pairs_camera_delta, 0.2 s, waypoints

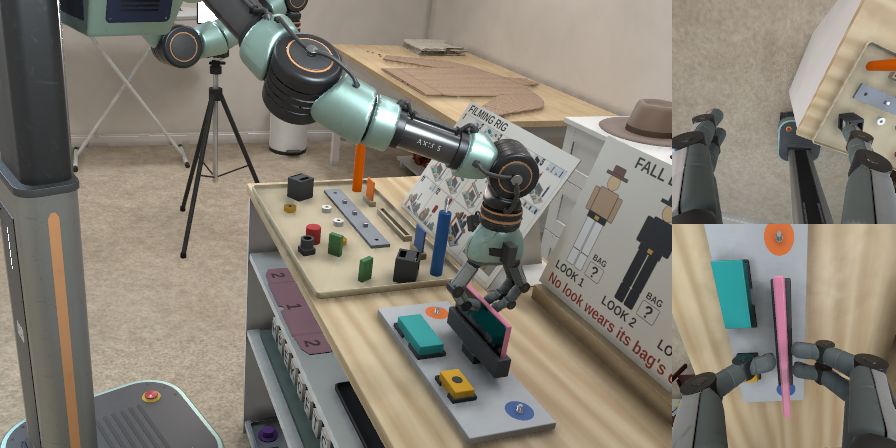R 229 133 1069, -7 90 43, 94 -8 32, 15, tips 0 -16 129, 12 15 130, -12 15 130. L -130 -346 1782, -7 91 41, 60 37 -71, 126, tips 0 75 145, 12 -74 147, -12 -74 147. Base. Camera 643, 8 -91 -41

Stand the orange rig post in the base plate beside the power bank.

R: position x=-1 y=-31 z=-2 rotation rx=-0.7 ry=-0.6 rz=+0.0 grip=+2 thumb thumb_x=+0 thumb_y=-1 thumb_z=+1 index index_x=+0 index_y=+1 index_z=+1 middle middle_x=+0 middle_y=+0 middle_z=+0 | L: position x=+0 y=+0 z=+0 | base forward=+0 left=+0 turn_left=+0.0
